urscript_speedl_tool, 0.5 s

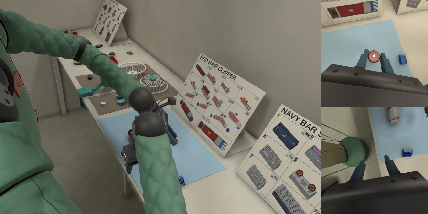R -51 644 663, -16 94 31, 88 0 48, 56. L 69 698 872, 59 81 -2, -1 -1 -100, 34. Camera 785, 1 54 84, 100 -3 0

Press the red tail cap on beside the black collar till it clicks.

speedl(in_tool([0.043, 0.026, 0.032, 0.00, 0.00, 0.00]), a=5) # right
rq_move(126) # right
speedl(in_tool([-0.085, -0.101, -0.067, 0.46, -0.83, -1.22]), a=5) # left
rq_move(195) # left
